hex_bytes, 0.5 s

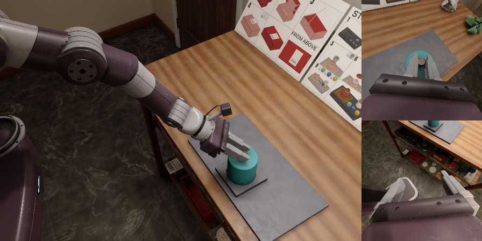R -168 610 51, 28 68 67, 95 -11 -28, 94. L 112 705 482, 78 60 -18, -22 -1 -98, 21. Camera 832, -6 76 65, 100 8 0

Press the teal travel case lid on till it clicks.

7FC7F57F6800800800000799808837800800800DD8
